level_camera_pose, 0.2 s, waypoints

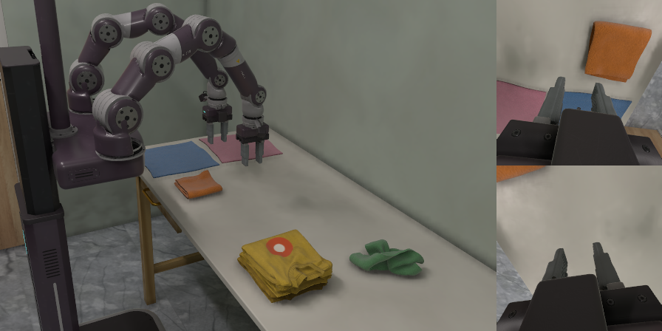R 32 695 1542, 1 100 0, 89 -1 46, 40. L -92 697 1725, 0 100 -1, -89 -1 -46, 41. Base. Camera 1648, 1 42 91, 100 -3 0
R508674635501600500589499546040 L477674681500600499411499454041 B500500500

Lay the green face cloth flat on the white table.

R508674635501600501589499546040 L477674681500600500412500452041 B529438493
